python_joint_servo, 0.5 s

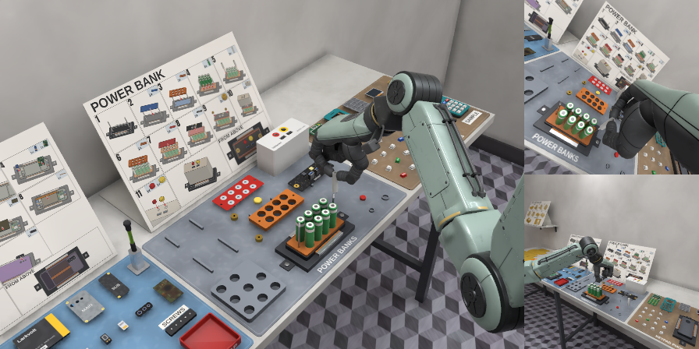R joints 26 1 111 22 -81 -33, 539 -125 956, 1 1 -100, 99 17 1, 0, tips 23 42 128, 25 67 131, 8 54 76, -14 51 67. Torso joints 780. Base. Camera -53 497 1665, 62 -46 -64, -62 -79 -3
arm.servo_j([0.460, 0.024, 1.937, 0.379, -1.418, -0.578])
arm.gripper.move(0.000)
arm.move_thumb(0.023, 0.042, 0.128)
arm.move_index(0.025, 0.067, 0.131)
arm.move_middle(0.008, 0.054, 0.076)
arm.move_ring(-0.014, 0.051, 0.067)
torso.move(0.780)
base.move(0.000, 0.000, 0.000)

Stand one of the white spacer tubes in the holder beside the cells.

arm.servo_j([0.476, 0.001, 1.916, 0.420, -1.348, -0.611])
arm.move_thumb(0.023, 0.048, 0.126)
arm.move_index(0.026, 0.061, 0.128)
arm.move_middle(0.008, 0.053, 0.077)
arm.move_ring(-0.014, 0.052, 0.067)
